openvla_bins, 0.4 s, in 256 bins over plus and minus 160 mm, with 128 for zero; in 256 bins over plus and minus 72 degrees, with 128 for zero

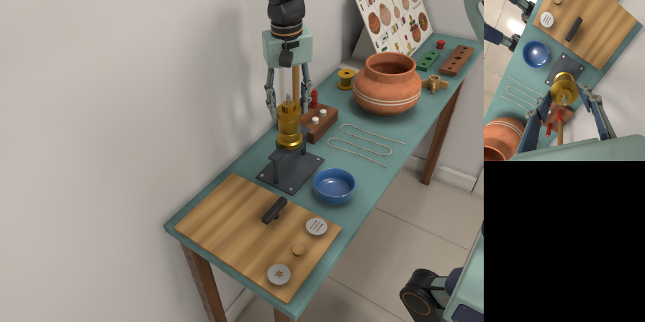R 111 -129 890, 11 73 68, -98 18 -4, 61. Base. Camera 724, -11 -73 -67

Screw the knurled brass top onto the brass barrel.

128 128 128 137 189 184 92 128 128 128
